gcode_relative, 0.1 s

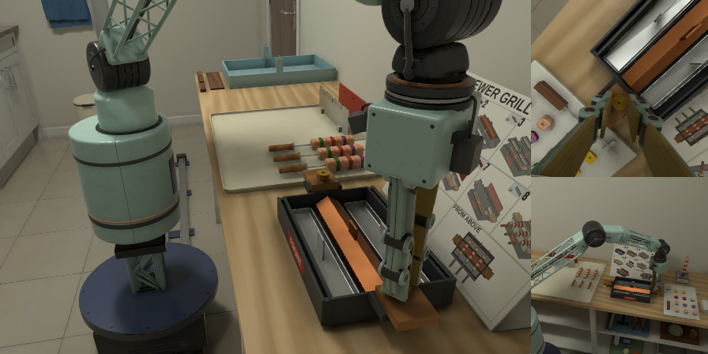R 450 -896 102, 0 0 -100, 80 60 0, 26. Base. Camera 189 -1305 482, 17 88 -45, 98 -21 -3

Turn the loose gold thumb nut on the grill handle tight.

G91 G1 X0.0 Y0.0 Z0.0 A0.2 B-0.1 C0.0 S0.4
